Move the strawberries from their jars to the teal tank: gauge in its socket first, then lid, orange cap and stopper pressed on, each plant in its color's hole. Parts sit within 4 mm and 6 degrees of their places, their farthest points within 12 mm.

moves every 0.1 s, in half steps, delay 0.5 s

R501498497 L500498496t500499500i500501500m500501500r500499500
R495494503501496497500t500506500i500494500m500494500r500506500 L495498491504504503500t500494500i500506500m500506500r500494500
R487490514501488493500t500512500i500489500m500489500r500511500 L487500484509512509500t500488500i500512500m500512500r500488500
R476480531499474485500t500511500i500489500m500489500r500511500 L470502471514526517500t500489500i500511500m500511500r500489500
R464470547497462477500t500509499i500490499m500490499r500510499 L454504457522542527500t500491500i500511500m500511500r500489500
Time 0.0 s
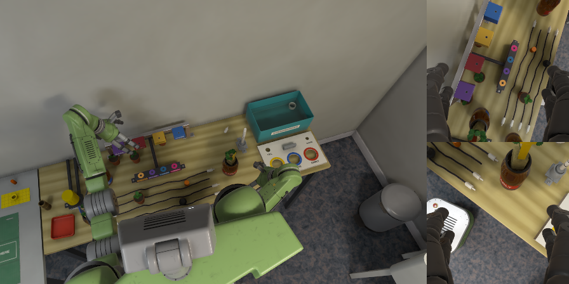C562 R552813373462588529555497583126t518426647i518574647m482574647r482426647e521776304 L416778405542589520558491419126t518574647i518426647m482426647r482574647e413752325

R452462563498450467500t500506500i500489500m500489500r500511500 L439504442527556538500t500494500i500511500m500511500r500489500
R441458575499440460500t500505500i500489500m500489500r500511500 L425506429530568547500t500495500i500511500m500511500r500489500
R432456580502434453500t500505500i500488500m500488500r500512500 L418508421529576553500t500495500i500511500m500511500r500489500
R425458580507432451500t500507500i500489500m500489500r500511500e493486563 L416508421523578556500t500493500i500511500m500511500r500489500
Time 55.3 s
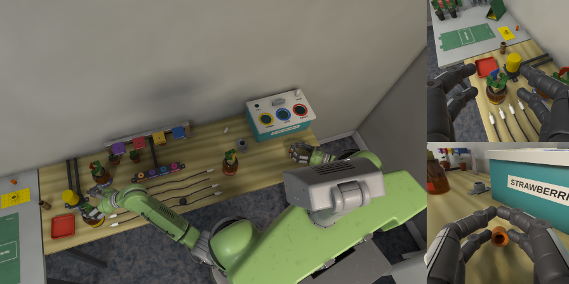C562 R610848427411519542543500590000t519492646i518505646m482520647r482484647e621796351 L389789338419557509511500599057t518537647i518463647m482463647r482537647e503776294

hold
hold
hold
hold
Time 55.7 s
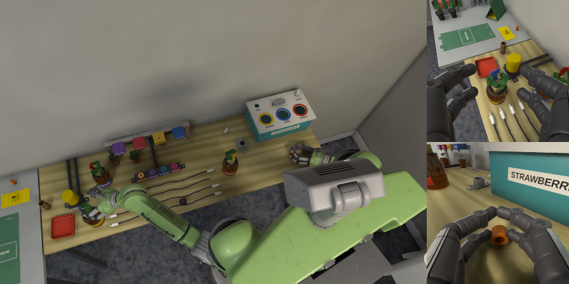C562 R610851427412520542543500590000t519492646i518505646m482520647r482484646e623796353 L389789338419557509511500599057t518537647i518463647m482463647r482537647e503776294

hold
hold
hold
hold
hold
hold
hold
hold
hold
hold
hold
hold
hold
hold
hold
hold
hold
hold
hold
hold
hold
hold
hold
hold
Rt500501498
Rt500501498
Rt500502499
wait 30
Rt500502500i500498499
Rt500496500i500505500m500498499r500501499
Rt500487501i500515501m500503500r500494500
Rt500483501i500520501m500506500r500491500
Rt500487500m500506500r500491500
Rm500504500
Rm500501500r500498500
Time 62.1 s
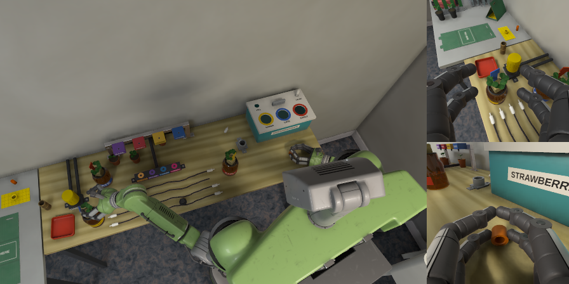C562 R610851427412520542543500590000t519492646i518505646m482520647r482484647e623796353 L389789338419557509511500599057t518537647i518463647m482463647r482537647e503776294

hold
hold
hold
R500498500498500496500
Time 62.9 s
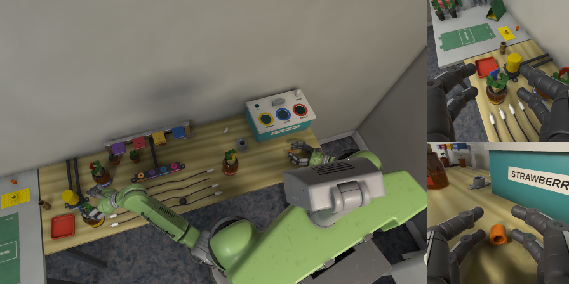C562 R610851427412520542543500590036t519474646i518526647m482526647r482474646e623796353 L389789338419557509511500599057t518537647i518463647m482463647r482537647e503776294

R490496503481500456500
R490496503480500454500
R491498505478500455500
R491498505479500457500
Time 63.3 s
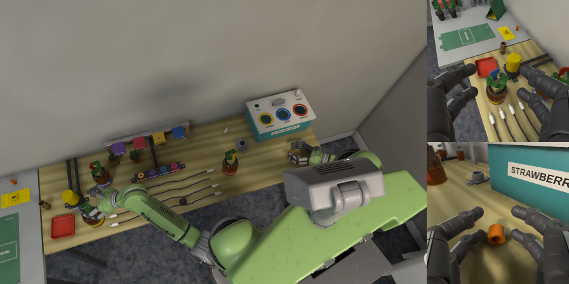C562 R610851427414530541543500590036t519474646i518526647m482526647r482474646e620796350 L389789338418557509511500599057t518537647i518463647m482463647r482537647e503776294

R492500502479500457500
R492502502480500454500
R492504502480500454500
R490502503480500454500
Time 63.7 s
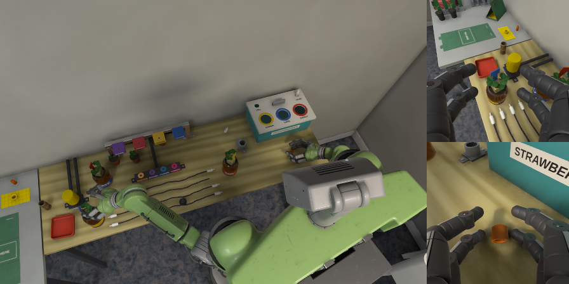C562 R608852428428560534543500590036t519474646i518526647m482526647r482474646e612796344 L389789338419557509511500599057t518537647i518463647m482463647r482537647e503776294

R492504502478500455500
R493504504479500457500
R494506501480498459500
R494504501483498461500
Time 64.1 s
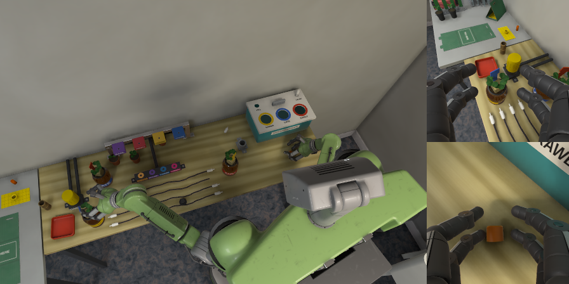C562 R607853429452585523543500590036t519474646i518526647m482526647r482474646e609795343 L389789338419557509511500599057t518537647i518463647m482463647r482537647e503776294

R496502502487500473500
R497502499493500483500
R499502498496500493500
hold
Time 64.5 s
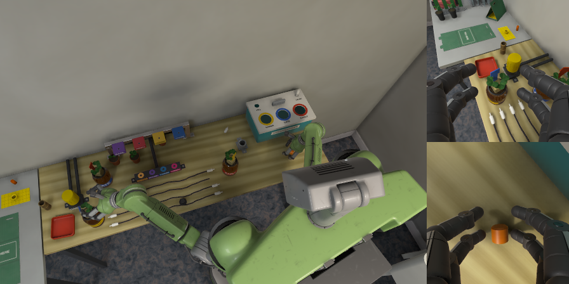C562 R606854429482598508543500590036t519474646i518526647m482526647r482474646e607793348 L389789338419557509511500599057t518537647i518463647m482463647r482537647e503776294

R502498499500500500500
R502498499
Rt500503500i500495500m500496500r500504500
R501500497t500504500i500494500m500495500r500505500
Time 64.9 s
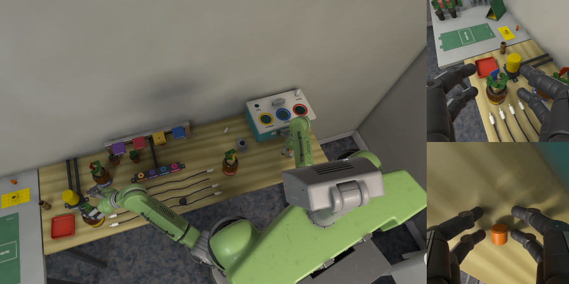C562 R606855429504600498543500590036t519474646i518526647m482526647r482474646e605792354 L389789338419557509511500599057t518537647i518463647m482463647r482537647e503776294

R501502497t500504500m500495500r500505500
Rt500504500i500494500m500495500r500505500
Rt500504500i500494500m500495500r500505500
Rt500504500i500494500m500495500r500505500
R502498499t500504500i500494500m500499500r500501500
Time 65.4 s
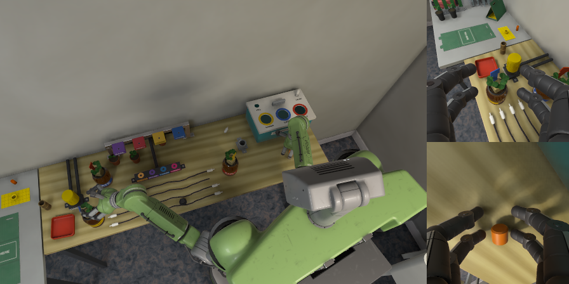C562 R606855429504600498543500590034t519475646i518525647m482525647r482475646e605792354 L389789338419557509511500599057t518537647i518463647m482463647r482537647e503776294

R502496499t500504501i500494500r500499500
R503488501t500504501i500494500
R506474503503502501500t500505500i500494499m500500499
R511460508506504506500t500506500i500494500
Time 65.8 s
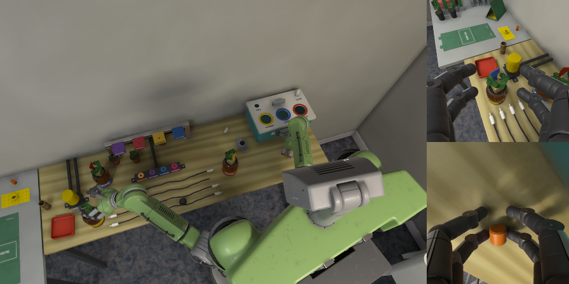C562 R606856429504600498543500590020t519481646i518517647m482519647r482481647e605792353 L389789338419557509511500599057t518537647i518463647m482463647r482537647e503776294

R521442514510506510500t500506500i500495500
R533424523518510515500t500506500
R543414533526514522500t500502499i500498499m500499500r500503499
R548412542532518526500t500507496i500489494m500489497r500512496
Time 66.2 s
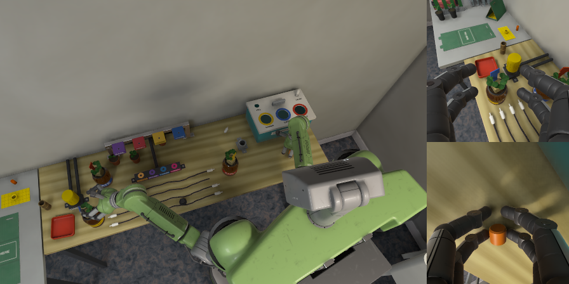C562 R606854430504600498543500590008t519486647i518510647m482519647r482480647e605791354 L389789338419557509511500599057t518537647i518463647m482463647r482537647e503776294

R548414551534520529500t500505497i500491496m500491498r500510497
R541418559538520532500t500502499i500495498m500496499r500505499
R530426568541522534500t500502499
R519434572541524534500
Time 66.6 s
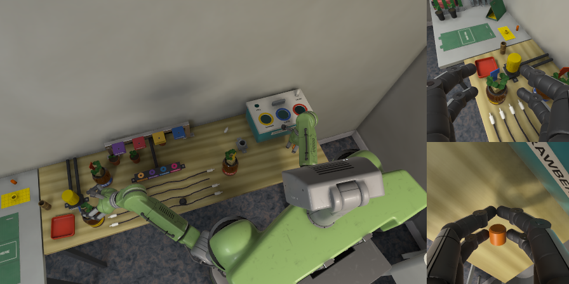C562 R611841434495600508548495587000t519492647i518506647m482519646r482480647e607789353 L389789338419557509511500599057t518537647i518463647m482463647r482537647e503776294

R508444578542524536500
R500454580545524537500
R495462583546526539500
R493468583546526539500i500496498
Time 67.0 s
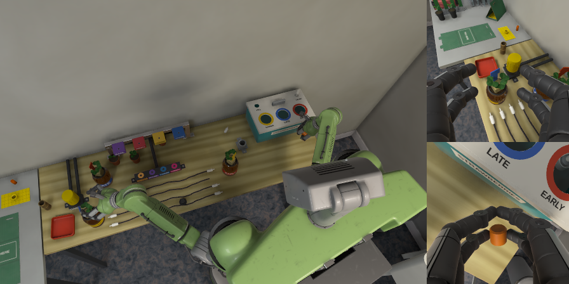C562 R619825444480593532561487578000t519493646i518505646m482518646r482482646e611787353 L389789338419557509511500599057t518537647i518463647m482463647r482537647e503776294

R491474584545524537500
R491480584545524537500
R491488584542524536500
R490498578539524534500
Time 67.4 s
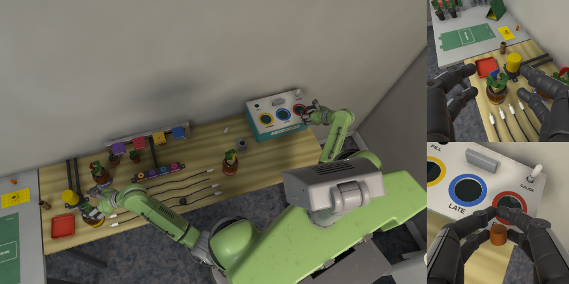C562 R621811464465567565579483559000t519492646i518505646m482519647r482482647e614789354 L389789338419557509511500599057t518537647i518463647m482463647r482537647e503776294

R491506564532520526500t500502498
R494512544523514517500
R496514523512508509500t500502499
R495512507505504504500
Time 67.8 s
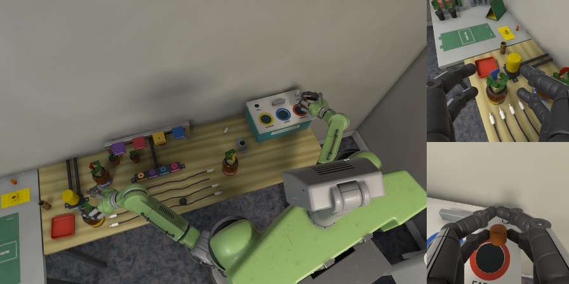C562 R619805483465533588591491540000t519492646i518505646m482519647r482482647e614792357 L389789338419557509511500599057t518537647i518463647m482463647r482537647e503776294

hold
R499500498
hold
hold
